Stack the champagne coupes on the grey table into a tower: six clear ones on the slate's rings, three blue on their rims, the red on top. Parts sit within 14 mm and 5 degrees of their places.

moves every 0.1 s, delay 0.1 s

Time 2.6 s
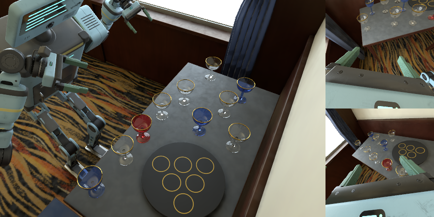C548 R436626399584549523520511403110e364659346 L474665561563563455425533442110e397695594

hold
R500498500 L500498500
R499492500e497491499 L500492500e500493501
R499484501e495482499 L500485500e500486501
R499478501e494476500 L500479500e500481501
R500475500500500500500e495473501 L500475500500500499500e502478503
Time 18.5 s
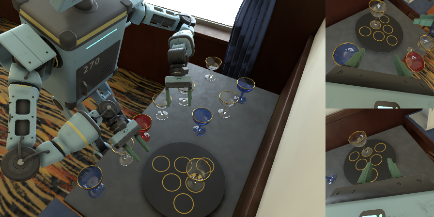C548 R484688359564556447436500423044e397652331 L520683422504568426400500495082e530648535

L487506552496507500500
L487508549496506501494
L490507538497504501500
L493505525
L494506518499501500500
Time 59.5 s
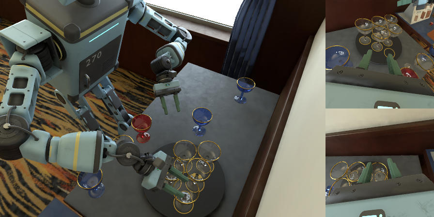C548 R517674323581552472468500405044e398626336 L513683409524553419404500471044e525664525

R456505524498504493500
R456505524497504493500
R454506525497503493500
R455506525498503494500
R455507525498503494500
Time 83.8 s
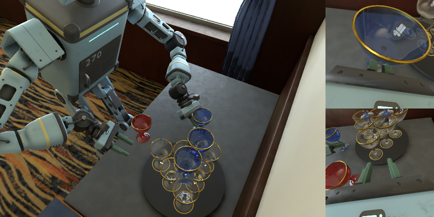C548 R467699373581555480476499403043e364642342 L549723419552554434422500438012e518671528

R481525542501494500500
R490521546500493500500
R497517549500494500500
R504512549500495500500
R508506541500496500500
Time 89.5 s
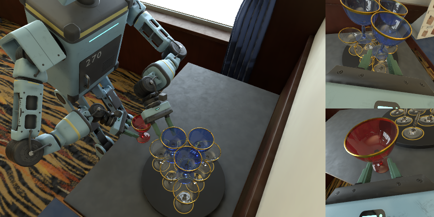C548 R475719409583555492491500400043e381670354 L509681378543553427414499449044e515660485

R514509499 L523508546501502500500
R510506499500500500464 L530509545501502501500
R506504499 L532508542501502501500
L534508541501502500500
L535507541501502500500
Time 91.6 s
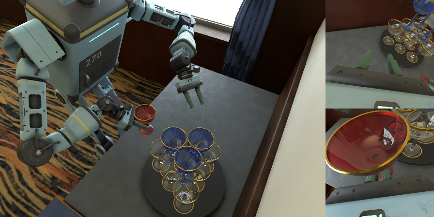C548 R485706407583555491489500401012e391668353 L542688425537556426411500455044e530651541

R519450494500504500500e531484493
R519451493500503500500
R519450491500503500500
R519450489500504500500
R518451486499505500500
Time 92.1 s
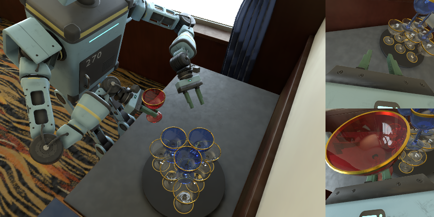C548 R497676403582556485482501402012e407659349 L542688425537556426411500455044e530652541

R519453483499505500500
R520454478500505500500
R520458472500505500500
R520464465500506499500
R520473459500506499500
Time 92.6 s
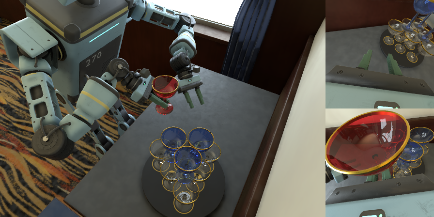C548 R507651391580556477473500404012e418646346 L542688425537556426411500455044e530652541

R521483454499506500500
R521491451499506500500
R519496452500506499500
R515500459500505499500
R511502469500504500500
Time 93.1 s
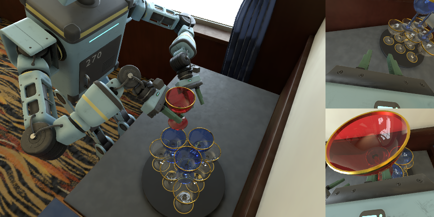C548 R518644366577556469462500407012e415639343 L542688425537556426411500455044e530652541

R507501482
R503500493
R500500499
hold
hold
hold
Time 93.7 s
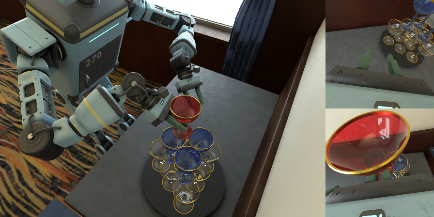C548 R520645359576556467460500408012e414638342 L542688425537556426411500455044e530652541

R504507497
R508515494
R510520492
R509520492
R506519495 L500500500
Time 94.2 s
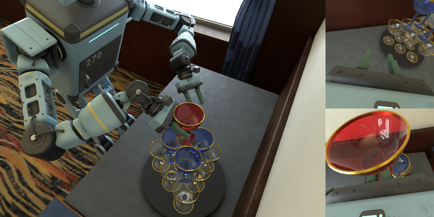C548 R524652356576556467460500408012e414640343 L542688425537556426411500455044e530652541

R503515497
R502510499
R501508499
hold
hold
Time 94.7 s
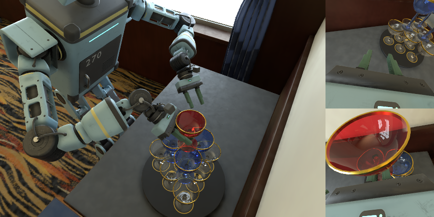C548 R525657355577555467460501408012e414644344 L542688425537556426411500455044e530651541

hold
hold
R500506500500500501532
hold
hold
hold
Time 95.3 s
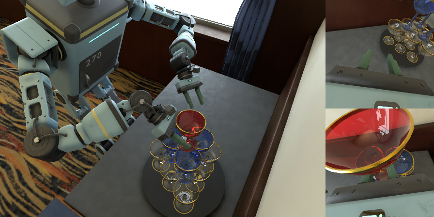C548 R525659355576556467460500408033e414644344 L542689425537556426411499455044e530652541

R498498501
R491493503
R483488507499500500500
R476483511
R471482514
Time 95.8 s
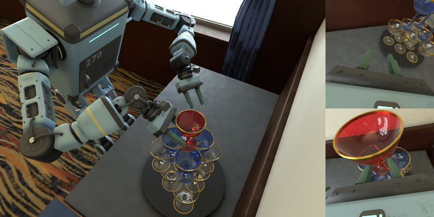C548 R520655358576556466460499408044e412643343 L542688425537556426411500455044e530652541

R468485520500498500500
R467490527501495501500
R475487536501492501500
R486482543500489500500
R494478546500488500500
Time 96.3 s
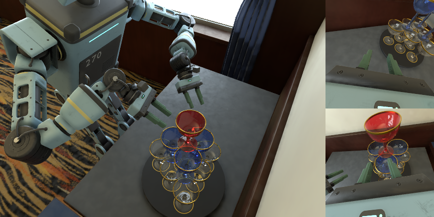C548 R505646372579556474468500405044e405640340 L542688425537556426411500455044e530652541

R499476543500489500500
R501479534500491500500
R501486523500493500500
R500493512
hold
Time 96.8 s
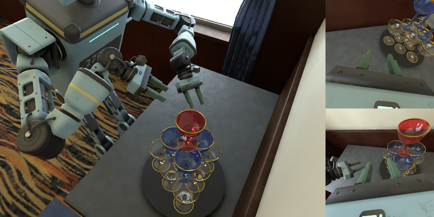C548 R504637390582555487485499401044e414635342 L542688425537556426411500455044e530652541

hold
hold
hold
hold
hold
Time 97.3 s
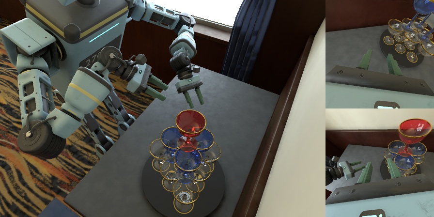C548 R504636391582556487485500401044e415635342 L542688425537556426411500455044e530652541

hold
hold
hold
hold
hold
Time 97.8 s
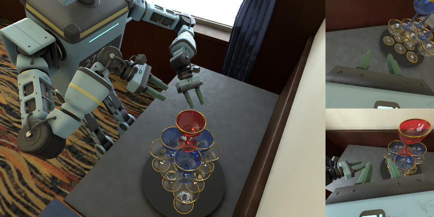C548 R504636391582556487485500401044e415635342 L542688425537556426411500455044e530652541

done
